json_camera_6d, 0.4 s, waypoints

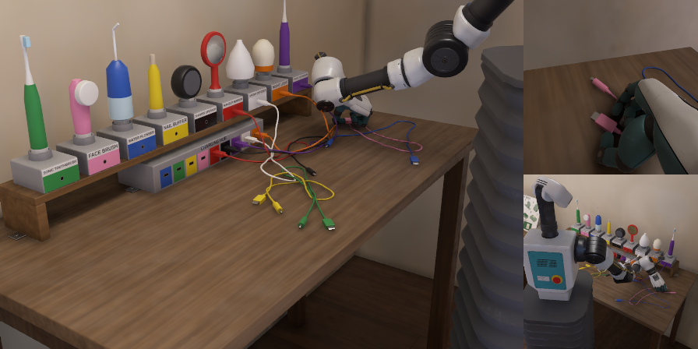R 241 -138 1760, -10 67 74, 97 -10 22, 15, tips 17 26 106, 17 68 108, 7 44 74, -10 40 66, -22 39 60. Base. Camera 533, -1 -93 -38
{"arm": {"position": [0.241, -0.138, 1.760], "rotation": [-0.227, -0.737, 0.636, 0.969, -0.105, 0.224], "gripper": 0.015, "thumb": [0.017, 0.026, 0.106], "index": [0.017, 0.068, 0.108], "middle": [0.007, 0.044, 0.074], "ring": [-0.010, 0.040, 0.066], "little": [-0.022, 0.039, 0.060]}, "base": [0.000, 0.000, 0.000]}

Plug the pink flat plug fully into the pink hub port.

{"arm": {"position": [0.241, -0.136, 1.760], "rotation": [-0.227, -0.737, 0.637, 0.969, -0.103, 0.226], "gripper": 0.011, "thumb": [0.018, 0.031, 0.106], "index": [0.018, 0.063, 0.108], "middle": [0.007, 0.044, 0.074], "ring": [-0.010, 0.040, 0.066], "little": [-0.021, 0.040, 0.059]}, "base": [0.000, 0.000, 0.000]}
